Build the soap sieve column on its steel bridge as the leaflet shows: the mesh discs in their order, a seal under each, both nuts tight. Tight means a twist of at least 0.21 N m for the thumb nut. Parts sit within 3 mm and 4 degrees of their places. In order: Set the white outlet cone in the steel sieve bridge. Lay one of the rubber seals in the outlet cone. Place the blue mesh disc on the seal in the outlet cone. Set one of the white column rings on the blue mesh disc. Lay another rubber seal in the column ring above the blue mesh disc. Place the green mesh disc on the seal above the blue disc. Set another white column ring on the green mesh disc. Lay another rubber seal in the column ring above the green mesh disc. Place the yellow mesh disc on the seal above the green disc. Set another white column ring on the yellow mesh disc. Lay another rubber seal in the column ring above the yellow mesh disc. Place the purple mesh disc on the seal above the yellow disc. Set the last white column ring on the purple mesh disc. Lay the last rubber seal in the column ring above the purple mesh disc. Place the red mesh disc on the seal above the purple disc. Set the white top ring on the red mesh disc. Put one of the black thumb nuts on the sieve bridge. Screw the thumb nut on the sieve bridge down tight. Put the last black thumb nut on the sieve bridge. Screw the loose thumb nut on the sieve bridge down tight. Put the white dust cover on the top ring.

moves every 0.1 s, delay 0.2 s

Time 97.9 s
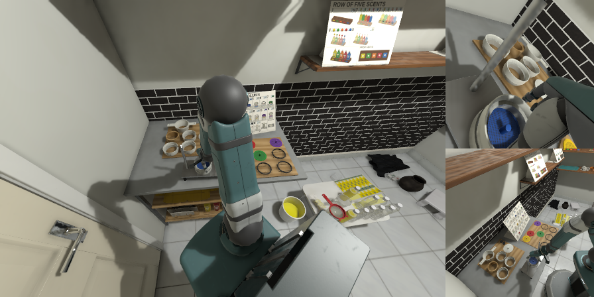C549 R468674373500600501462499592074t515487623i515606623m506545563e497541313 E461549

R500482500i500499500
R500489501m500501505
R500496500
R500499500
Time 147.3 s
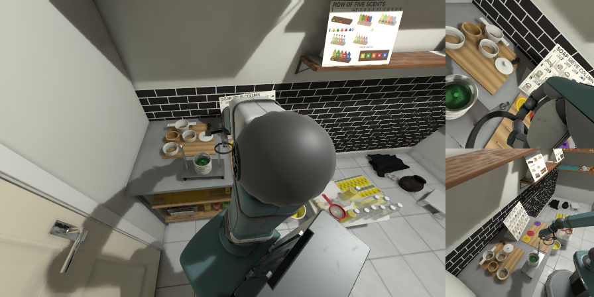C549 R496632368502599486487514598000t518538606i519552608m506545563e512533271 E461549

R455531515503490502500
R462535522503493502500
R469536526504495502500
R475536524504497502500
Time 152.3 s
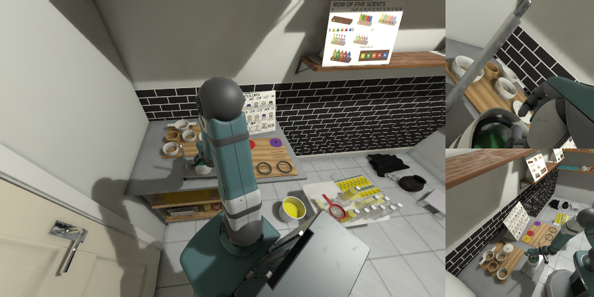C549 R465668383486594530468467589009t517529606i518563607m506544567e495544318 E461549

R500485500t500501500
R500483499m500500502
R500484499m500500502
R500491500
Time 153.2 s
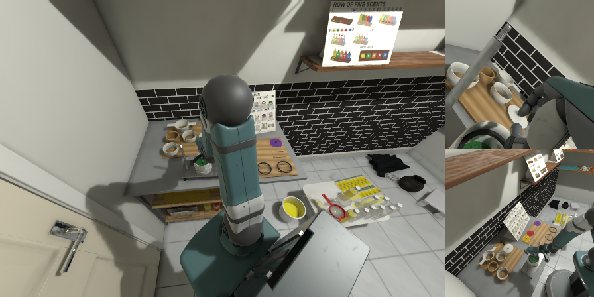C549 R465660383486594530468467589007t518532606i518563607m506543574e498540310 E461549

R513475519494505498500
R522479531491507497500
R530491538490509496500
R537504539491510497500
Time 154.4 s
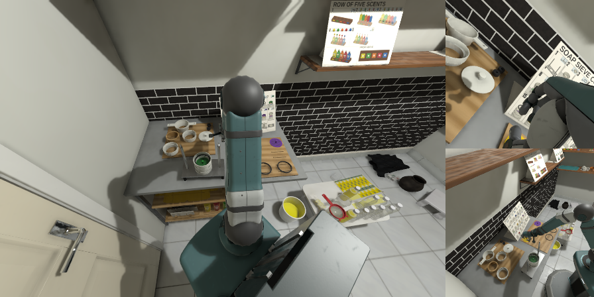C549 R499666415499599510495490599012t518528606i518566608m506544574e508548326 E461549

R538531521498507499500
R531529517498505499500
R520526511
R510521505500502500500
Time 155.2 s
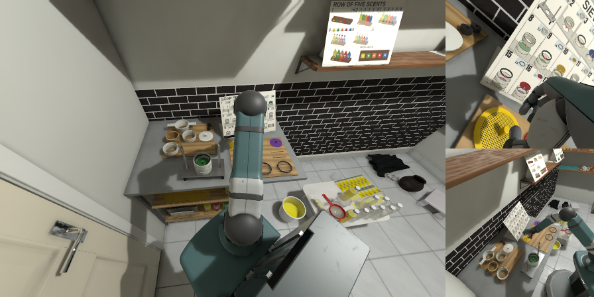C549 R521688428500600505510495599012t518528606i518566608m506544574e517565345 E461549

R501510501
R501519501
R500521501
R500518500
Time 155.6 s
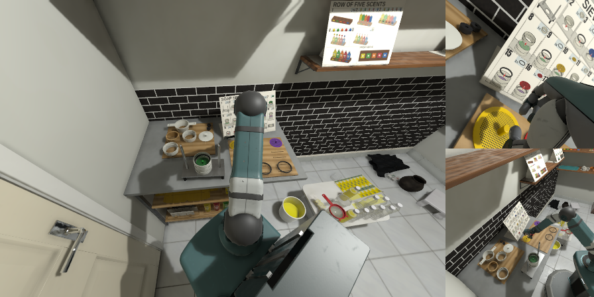C549 R521689428500600506510494599012t518528606i518566608m506544574e517566346 E461549

R500510500
R500503500
hold
hold
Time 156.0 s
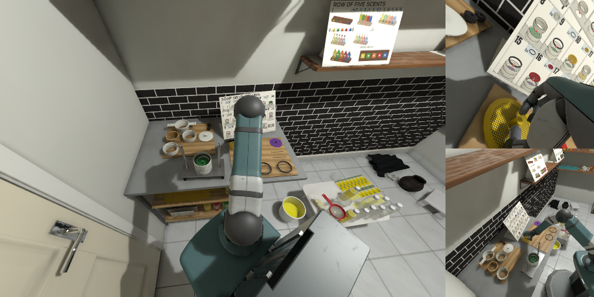C549 R521697428500600506510494599012t518528606i518566608m506544574e518572349 E461549

R500500500t500505500i500495500
hold
hold
Ri501495500
Rt500501500i501495500
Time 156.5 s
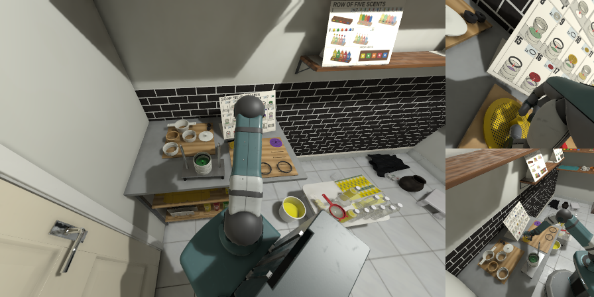C549 R521697428500600506510494599007t518531606i518563608m506544574e518572349 E461549

Rt500501500i501495500
Rt500503500i500495500
Rt500500499i500499499
Rt500502498i500497498m500500498
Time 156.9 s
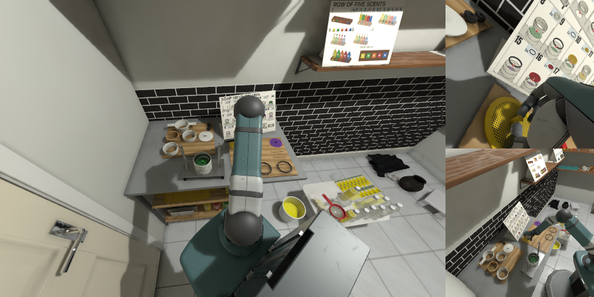C549 R521697428500600506510494599003t518533606i519558608m506543574e518572349 E461549

Rt501505497i501495496m500500497
Ri501494497m500500497
Rt500506498i501493497m500500497
Rt500506498m500500497
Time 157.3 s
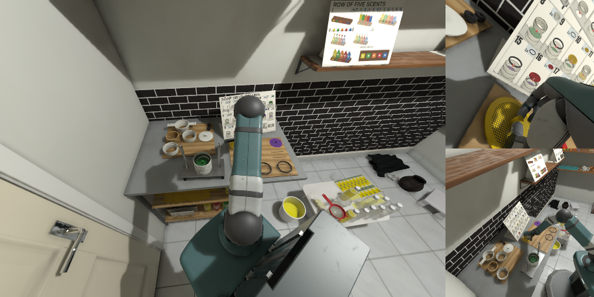C549 R521697428500600506510494599001t518534605i519556607m506544572e518572349 E461549

Rm500500497
Rt501507497m500500497
R500498500
R500489500m500500497
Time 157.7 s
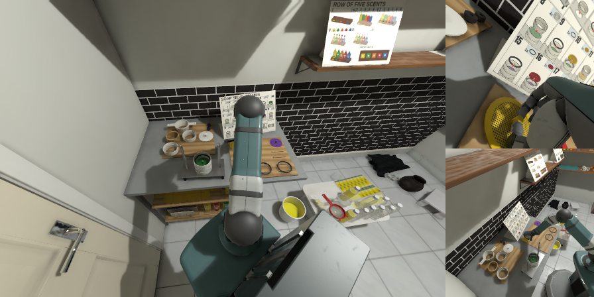C549 R521697428500600506510494599001t518534606i519556608m506544569e518572349 E461549

R498479498500499500500
R489470492500498500500m500500497
R479466485500496500500
R472466479500495500500
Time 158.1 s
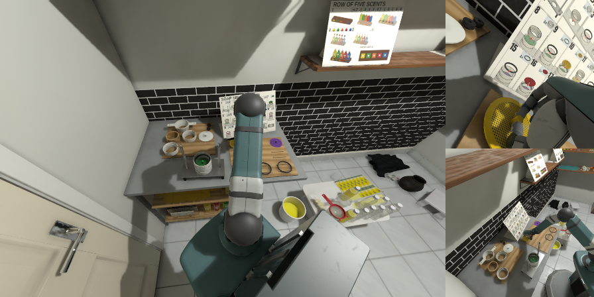C549 R521691428501600506509494599001t518534606i519556608m506544565e517568347 E461549

R467468476499494500500m500501498
R465468474498493500500
R465469474498493500500
R464470473498492500500
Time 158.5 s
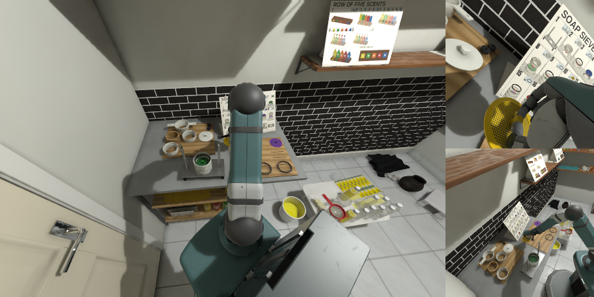C549 R508676419500600506501494600001t518534606i519556608m506544563e512556336 E461549

R463470473497492500500
R462470472497492500500
R462472471497491500500
R463476467498491500500
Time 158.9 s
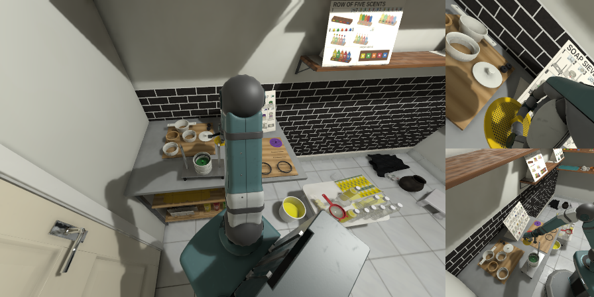C549 R494663407500600503489497599001t518534606i519556608m506545562e507545322 E461549

R464480464499491500500
R466488459501491501500
R469496455502491501500
R474504458503491501500
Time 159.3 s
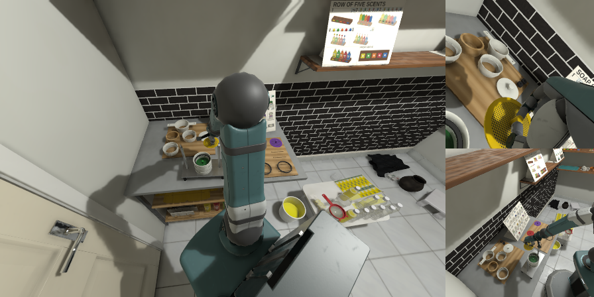C549 R479653392500600502476498597001t518534606i519556608m506545562e504538307 E461549

R479510464502492501500
R486514476501495501500
R492515487
R496510495500499501500
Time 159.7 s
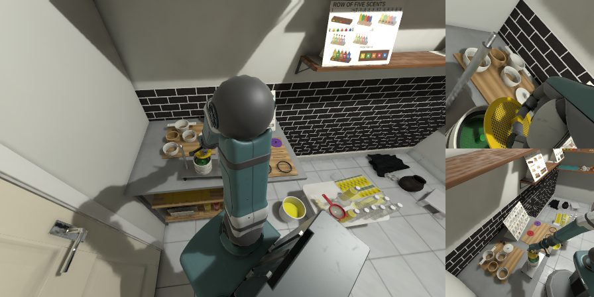C549 R470655376498600506464493593001t518534606i519556608m506545562e504535297 E461549

R497504498
hold
hold
R501506500499501500500
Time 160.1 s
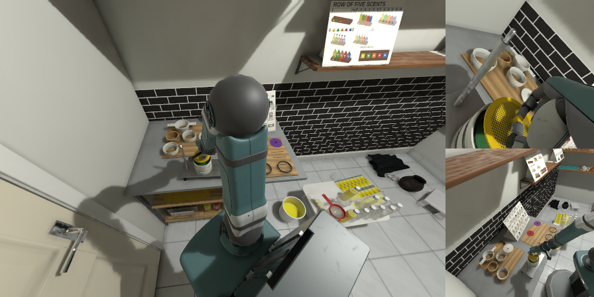C549 R469659374498600507463493593001t518534606i519556608m506545562e502536299 E461549

R501512499498501500500
R501513500
R500510500
R501507500
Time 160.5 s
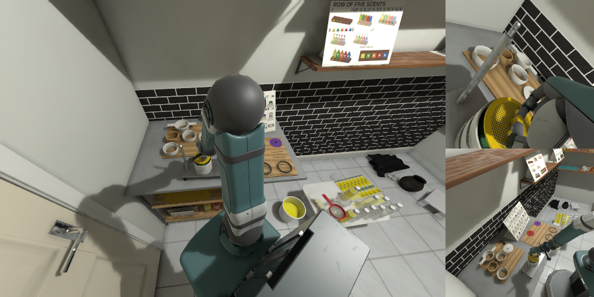C549 R469662373498600505464494593001t518534606i519556608m506545562e502536301 E461549

R500505500
R500505500
R500505500
R500505500
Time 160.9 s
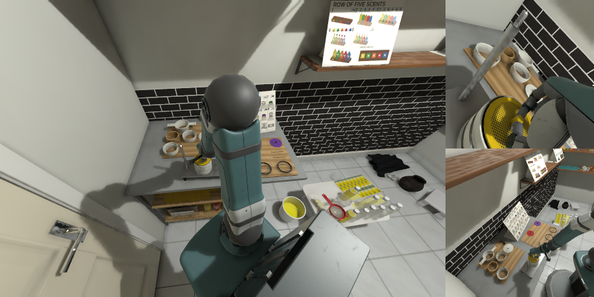C549 R469665374498600505464494593001t518534606i519556608m506545562e500538305 E461549

R500505500
hold
hold
hold
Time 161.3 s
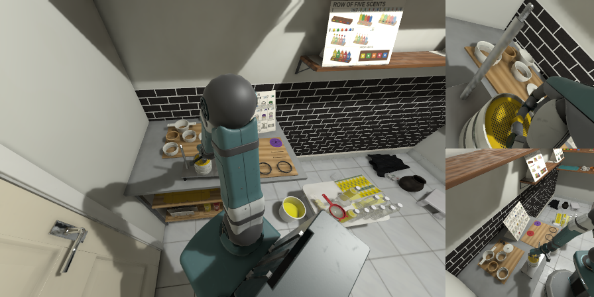C549 R469667374498600505464494593001t518534606i519556608m506545562e499538307 E461549

hold
Rt500503498i501496498
Rt501500500i500499500
Rt500498500i500502500
Rt500495501i499504500
Rt499494498i499510499m500499503
Rt499492500i499510499m500499507
Rt499497500i499506500m500499509
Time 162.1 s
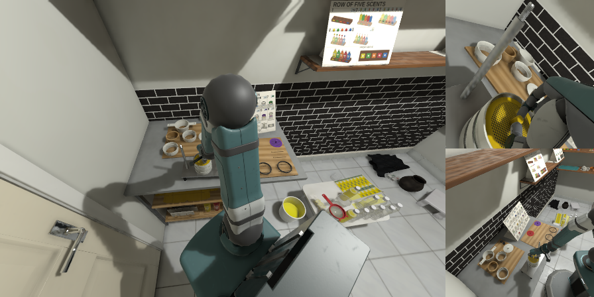C549 R469667374498600505464494593004t518532606i518558608m506545562e499539307 E461549

Rm500499507
R500496500m500500505
R500489500t500501500i500499500
R500484500m500501502
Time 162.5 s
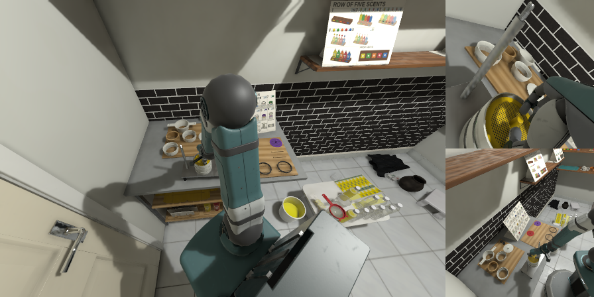C549 R469667374498600505464494593014t517526606i517567608m506543571e499539307 E461549

R500483500
R500487500
R500494500
hold
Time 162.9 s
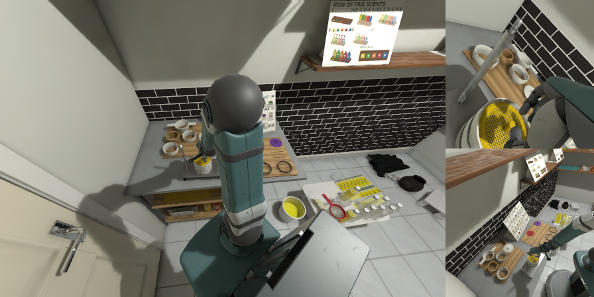C549 R469661374498600505464494593013t517527606i517566608m506544574e502536301 E461549

hold
R497492503t499494500i499506500
R491484507499499500500t499487505i498517507
R479486514499497500500t499483514i497526517
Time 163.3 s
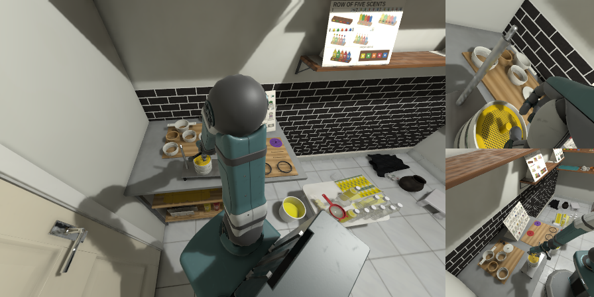C549 R469660374498600505464494593013t517527606i517566608m506544574e502536300 E461549

R469493522499495499500t499474517i499531515
R463500530499494499500t499474512
R461504533499495499500t502479504
R460508532499495500500t500490500i500504499
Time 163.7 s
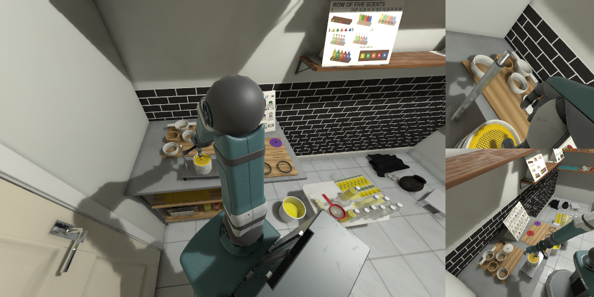C549 R461655380498600504460496591044t516510619i514594624m506544574e500536301 E461549

R459511531499496500500t499495499
R458515529500495500500
R458518526500495500500i500501500
R457519524500495500500t500499500
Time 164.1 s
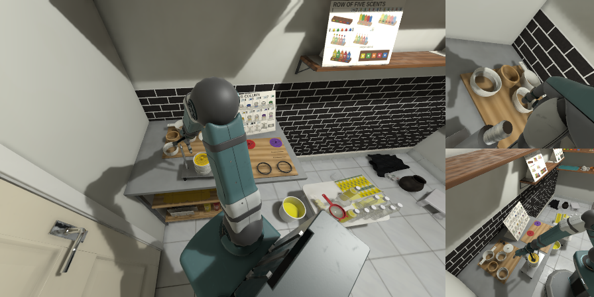C549 R444658394499600501453499588070t516489623i515605624m506544574e491543314 E461549

R457520523501495501500
R457521522501496501500
R458521521500496500500
R464521519500497500500
